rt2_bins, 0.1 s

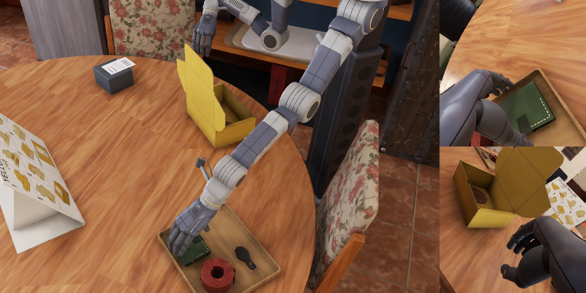R 353 -300 137, 15 21 -97, 55 80 25, 26, tips 15 26 124, 21 67 125, 4 67 125, -13 68 122, -27 70 110. L 668 455 43, 1 0 -100, -98 -22 -1, 95, tips 15 8 124, 21 -102 125, 4 -102 126, -13 -102 122, -28 -100 105. Base. Camera 856 1138 1038, -27 -68 -68, -94 35 2

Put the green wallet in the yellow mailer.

0 128 128 128 128 128 128 185 128 128 128 128 128 128 128 128 128 128 128 128 128 128 128 128 129 125 128 128 128 3 128 128 128 128 128 128 128 128 128 128 128 128 128 128 128 128 128 128
